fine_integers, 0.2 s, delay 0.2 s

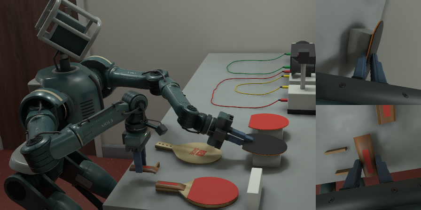R 404 -292 51, 0 0 -100, 4 -100 0, 30. L 706 -99 62, 92 6 -40, 40 0 92, 10. Base. Camera 871 -1484 723, -30 89 -35, 95 29 -7
40376,-29166,5108,31407,631,58,2959,70646,-9876,6246,14818,15486,10432,999,0,0,0

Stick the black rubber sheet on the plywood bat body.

40433,-29179,5068,31410,632,45,12,71193,-9721,10487,15174,15499,10389,11,8,-3,-1
